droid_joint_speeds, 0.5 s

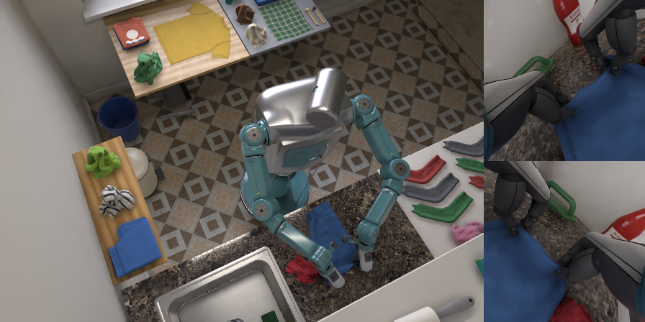R joints 71 9 -54 53 49 -60 16, 669 -56 928, -5 12 -99, 94 35 0, 1, tips 16 34 125, 21 51 126, 4 50 125. L joints 84 15 -87 67 50 -61 66, 647 58 928, -2 -12 -99, -100 -4 2, 1, tips 15 -33 124, 21 -48 125, 4 -49 125. Torso joints 319. Base. Camera 698 -519 2539, -37 14 -92, 29 96 3

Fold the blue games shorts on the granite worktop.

[-0.04, 0.13, 0.01, 0.36, -0.08, -0.11, 0.19, 1.00, 0.000, 0.001, -0.002, -0.002, 0.000, 0.000, 0.001, -0.003, 0.000, 0.05, 0.09, 0.01, 0.28, -0.12, -0.11, 0.16, 1.00, -0.001, -0.001, -0.002, 0.000, 0.000, 0.000, 0.000, 0.000, 0.000, 0.001, 0.000, 0.000, 0.000]
